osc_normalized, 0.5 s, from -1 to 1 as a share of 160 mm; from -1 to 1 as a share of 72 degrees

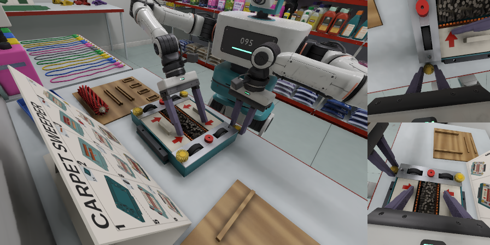R 461 16 62, 10 58 -81, 99 -17 0, 100. L 323 125 32, 0 1 -100, -16 -99 -1, 34. Base. Camera 821 239 428, -62 -45 -65, -64 77 8

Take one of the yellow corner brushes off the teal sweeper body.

[0.000, 0.000, 0.000, 0.000, 0.000, 0.000, -0.56, -0.002, 0.000, -0.095, -0.005, 0.001, 0.000, 0.20, 0.000, 0.000, 0.000]
